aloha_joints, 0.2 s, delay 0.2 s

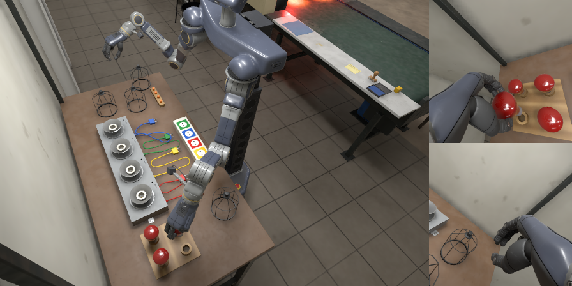R joints 78 38 -32 107 60 -87 -25, 452 -427 279, 34 5 -94, 93 14 34, 20, tips 15 29 124, 24 65 126, 7 64 125, -10 40 66, -21 39 59. L joints 40 45 3 83 6 -91 -12, 503 536 211, 0 0 -100, -88 -48 0, 51, tips 15 -14 124, 24 -80 125, 6 -79 125, -10 -42 56, -22 -41 51. Torso joints 628. Base. Camera 610 877 1117, -34 -52 -78, -88 48 6
[0.698, 0.780, 0.053, 1.444, 0.107, -1.588, -0.208, 0.53, 0.015, -0.014, 0.124, 0.024, -0.080, 0.125, 0.006, -0.079, 0.125, -0.010, -0.042, 0.056, -0.022, -0.041, 0.051, 1.360, 0.671, -0.555, 1.866, 1.055, -1.522, -0.439, 0.21, 0.015, 0.029, 0.124, 0.024, 0.065, 0.126, 0.007, 0.064, 0.125, -0.010, 0.040, 0.066, -0.021, 0.039, 0.059, 0.628, 0.000, 0.000, 0.000]

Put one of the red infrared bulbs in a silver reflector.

[0.517, 0.714, -0.012, 1.585, 0.031, -1.650, -0.021, 0.37, 0.015, -0.032, 0.121, 0.023, -0.071, 0.124, 0.006, -0.069, 0.123, -0.010, -0.042, 0.057, -0.021, -0.040, 0.052, 1.361, 0.670, -0.555, 1.867, 1.055, -1.523, -0.439, 0.22, 0.016, 0.029, 0.124, 0.024, 0.065, 0.126, 0.006, 0.064, 0.125, -0.010, 0.040, 0.065, -0.021, 0.039, 0.060, 0.628, 0.000, 0.000, 0.000]
